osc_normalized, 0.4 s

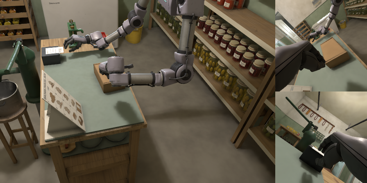R 600 -303 889, 77 17 -61, 60 13 79, 27, tips 15 26 124, 22 68 125, 5 68 125, -11 40 66, -27 38 59. L 380 169 975, -1 -18 -98, -21 96 -18, 0, tips 15 -41 125, 21 -51 126, 5 -49 125, -11 -40 62, -27 -39 56. Base. Camera 518 1134 1726, -22 -72 -66, -97 24 6

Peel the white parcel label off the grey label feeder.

[0.201, 0.014, -0.003, 0.000, 0.000, 0.000, 0.44, 0.000, 0.000, 0.000, 0.000, 0.000, 0.000, 0.000, 0.000, 0.000, 0.000, 0.000, 0.000, 0.000, 0.000, 0.000, 0.000, 0.000, 0.000, 0.000, 0.000, 0.000, 1.00, 0.000, 0.000, 0.000, 0.000, 0.000, 0.000, 0.000, 0.000, 0.000, 0.000, 0.000, 0.000, 0.000, 0.000, 0.000, 0.000, 0.000, 0.000]
